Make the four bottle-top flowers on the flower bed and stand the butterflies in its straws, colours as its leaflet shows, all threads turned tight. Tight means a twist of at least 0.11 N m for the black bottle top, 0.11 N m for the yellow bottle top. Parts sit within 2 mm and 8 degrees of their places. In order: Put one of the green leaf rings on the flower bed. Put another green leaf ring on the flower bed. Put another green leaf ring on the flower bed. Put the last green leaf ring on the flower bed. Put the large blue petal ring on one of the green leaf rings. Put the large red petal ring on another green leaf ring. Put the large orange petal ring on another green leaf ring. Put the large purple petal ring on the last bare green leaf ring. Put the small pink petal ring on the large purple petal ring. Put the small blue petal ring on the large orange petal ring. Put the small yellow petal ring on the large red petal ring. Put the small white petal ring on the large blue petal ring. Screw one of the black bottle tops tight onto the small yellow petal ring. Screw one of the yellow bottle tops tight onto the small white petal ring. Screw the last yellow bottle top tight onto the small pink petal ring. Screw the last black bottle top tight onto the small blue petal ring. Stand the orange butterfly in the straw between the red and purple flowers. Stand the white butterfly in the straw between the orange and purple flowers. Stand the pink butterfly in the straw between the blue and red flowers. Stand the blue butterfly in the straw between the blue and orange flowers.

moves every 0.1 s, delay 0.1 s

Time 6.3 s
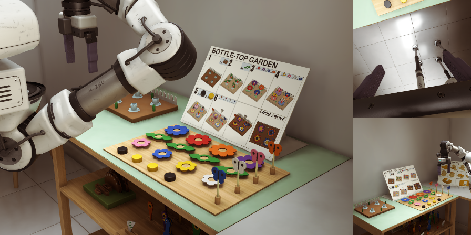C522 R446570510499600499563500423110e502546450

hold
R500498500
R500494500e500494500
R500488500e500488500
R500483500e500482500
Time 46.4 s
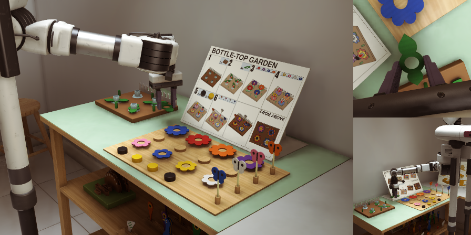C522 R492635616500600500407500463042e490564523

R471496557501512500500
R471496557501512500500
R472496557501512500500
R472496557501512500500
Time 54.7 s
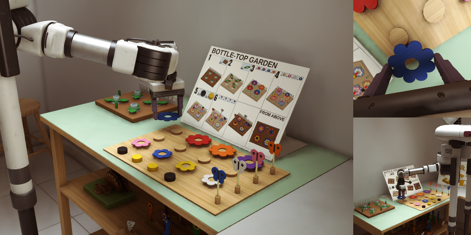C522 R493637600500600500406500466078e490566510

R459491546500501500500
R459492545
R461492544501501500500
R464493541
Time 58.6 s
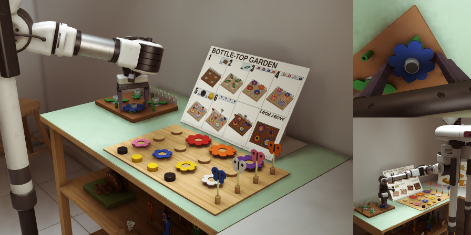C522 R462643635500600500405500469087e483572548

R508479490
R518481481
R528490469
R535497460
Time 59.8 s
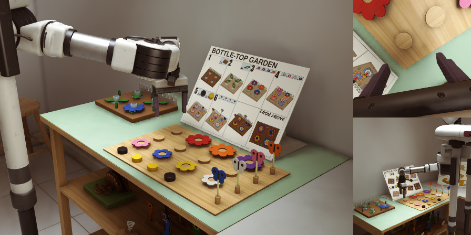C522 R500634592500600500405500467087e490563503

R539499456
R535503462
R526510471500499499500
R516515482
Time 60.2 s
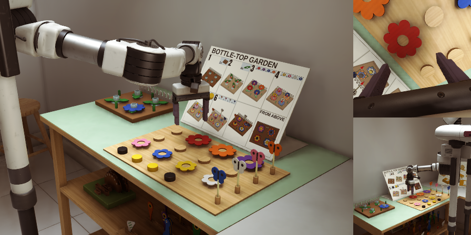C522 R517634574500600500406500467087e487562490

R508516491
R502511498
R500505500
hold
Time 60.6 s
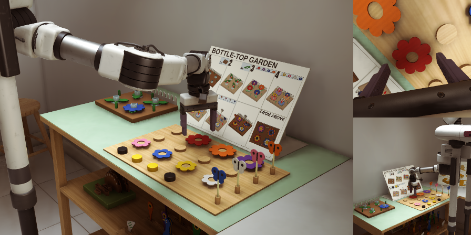C522 R521640569500600500406500466087e485565488

hold
hold
R500503500
R500507500
R500512500
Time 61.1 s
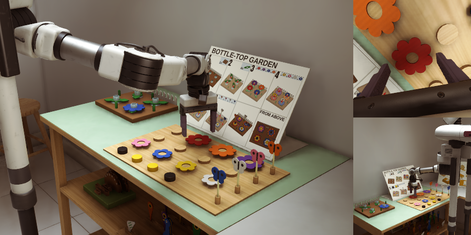C522 R521641569501600500406501466087e485565488

R500514500500500501500
R500513500
R500509500
R500505500
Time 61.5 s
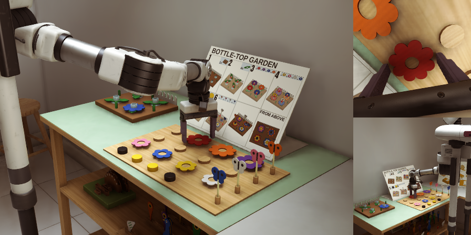C522 R521647569500600500406500466087e485567489

R500502500500500500483
hold
hold
hold
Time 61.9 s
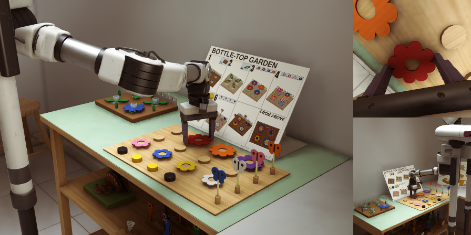C522 R521647569500600500406500466079e485568489

R500499500
R500494500
R499487501500499500500
R493482508500498500500
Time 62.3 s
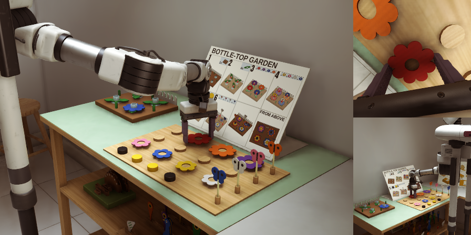C522 R521646569500600500406500466079e485568489

R486481516500496500500e504494507
R475487529500493500500e505499515
R466493539500491500500
R461496545500490500500
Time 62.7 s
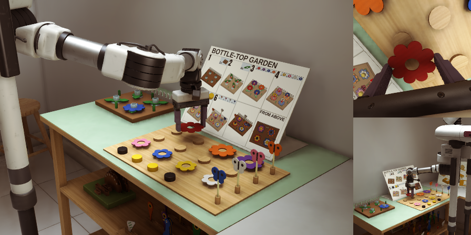C522 R513639578500600500409500459079e487565492

R459496547500489500500
R458496547500488500500
R458495547500488500500
R459495547500489500500e502503544
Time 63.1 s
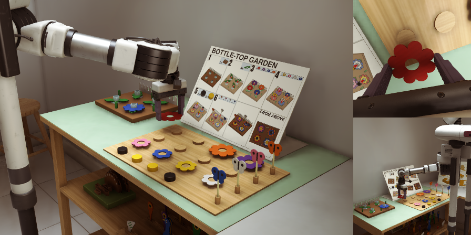C522 R495637598500600500417500444079e490565507

R459495548500489500500e499504546
R458496548501489501500
R458496548501489500500
R458496547500489500500
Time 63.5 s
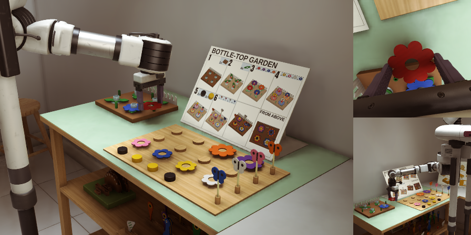C522 R477635619500600500428500431079e490565527

R459495547500488500500
R459495547501488500500
R459495547501489500500
R459495546501489500500e476501549
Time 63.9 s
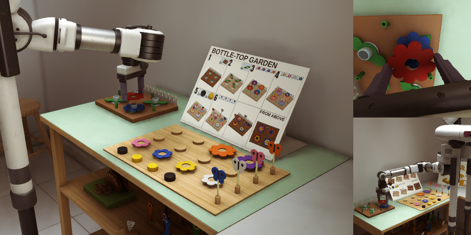C522 R459633639500600500441500419079e484564550

R461496544501490500500
R469503535500492500500
R478510525500494500500
R488515514501496500500
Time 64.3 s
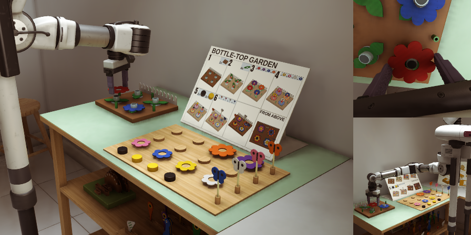C522 R444634656500600499453499412079e473564570

R496514505
R500509501
hold
hold
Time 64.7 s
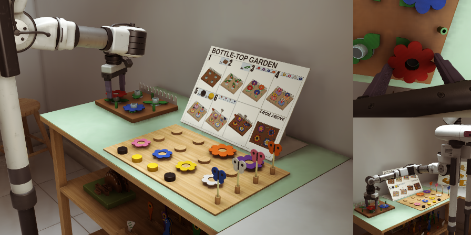C522 R442638658500600500455500411079e470566574

hold
R500500499
R500502498
R500504498500501500500
R500504499
R500504500
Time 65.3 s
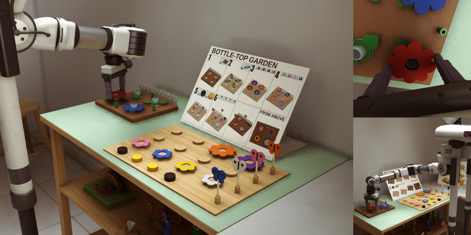C522 R442639658500600500454500411079e470567573

R500504500
R500504500
R500504500
R500505500
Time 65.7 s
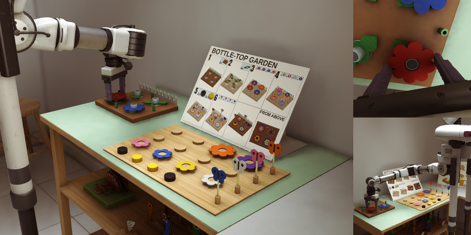C522 R442641658500600500454500411079e470567573

R500505500
R500505500
R500505500
hold
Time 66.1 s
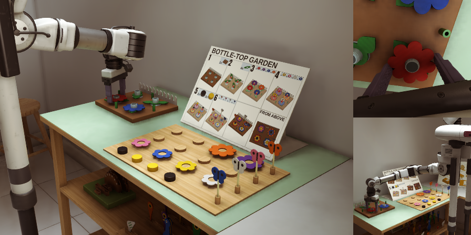C522 R442643658500600500454500411079e469568573

R500501500
hold
hold
R500500500500500500510
R500500500500500500509
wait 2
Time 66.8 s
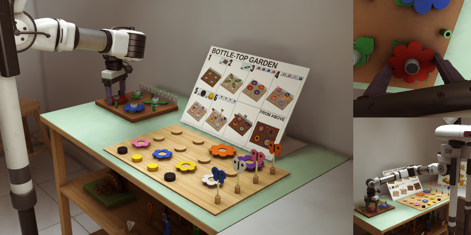C522 R442644658500600500454500411079e469569573

hold
hold
R500496500
R500489500
R504482495
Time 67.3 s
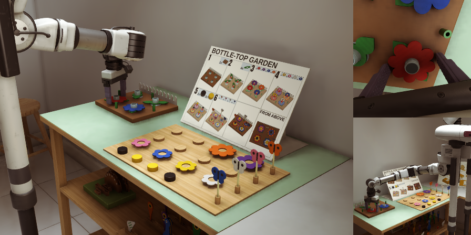C522 R442643658500600500454500411088e469569573

R511479486
R523483474
R534491463
R541498455499499500500e527501452
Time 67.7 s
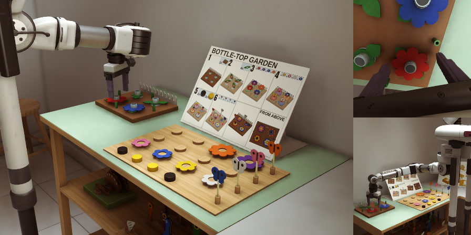C522 R447635652500600500454500411088e475565567

R544500451
R545500449
R545499449
R545500449
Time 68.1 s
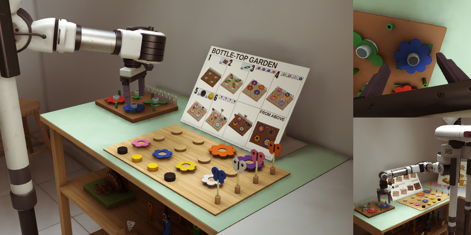C522 R466635631500600500455501411088e486564544

R546500450499499500500e509497447
R546499450e505498448
R545500449
R544500449
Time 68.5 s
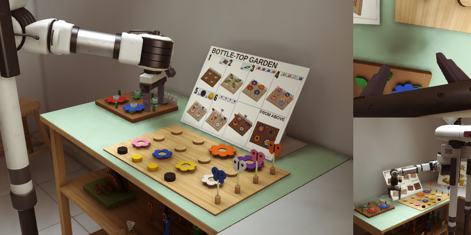C522 R485634610500600500456500410088e491563520

R545499450
R545499450499499500500
R545499450e493497463
R545499450e492497466
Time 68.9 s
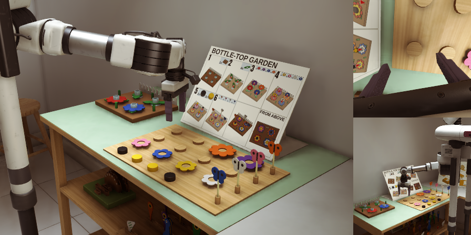C522 R505634588500600500456500410088e490559500

R545499449e491497468
R545499449e492497474
R544499451499500500500e492497478
R540502456499499500500
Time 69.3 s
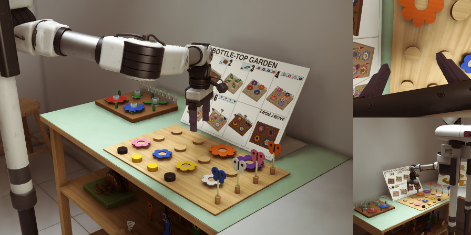C522 R525634566500600500457500410088e486559486

R532508464
R521514476
R510516489
R503513497
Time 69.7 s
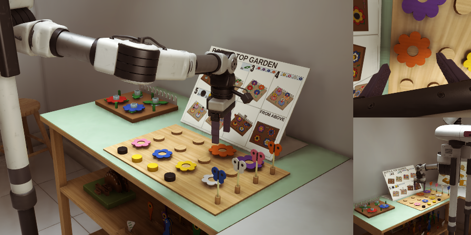C522 R539637551499600500457500409088e484559482

R500507500
hold
hold
hold
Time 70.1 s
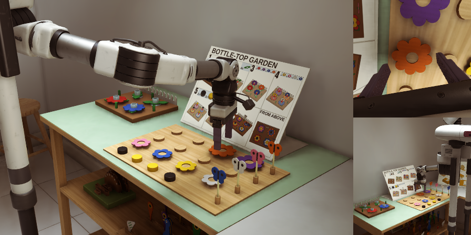C522 R539640550500600500457500410088e484561482

R500503500
R500507500
R500512500
R500514500
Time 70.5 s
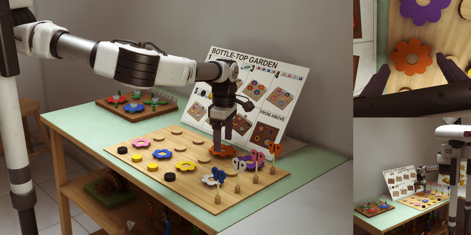C522 R539643550500600500457500410088e484562482

R500513500
R500509500
R500505500
R500502500500500500483
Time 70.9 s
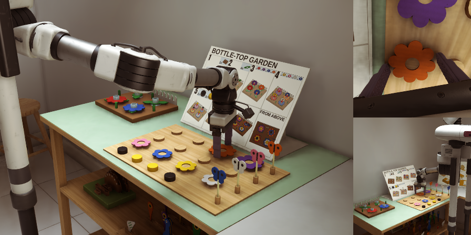C522 R539647550500600500457500410088e484564483

hold
hold
hold
hold
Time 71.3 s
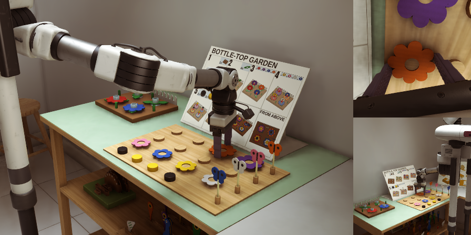C522 R539648550500600500457500410079e484564483

hold
R500499500500500500491
R500493500
R498485502500498500500
R493478511500493500500
R486475524500486500500
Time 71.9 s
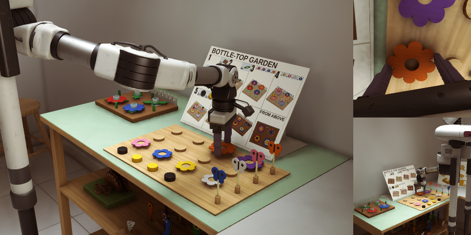C522 R539644550500600500458500409079e484563483

R477478539500480500500
R470483550500477500500e509495522
R467488556500478500500
R467491558500481501500
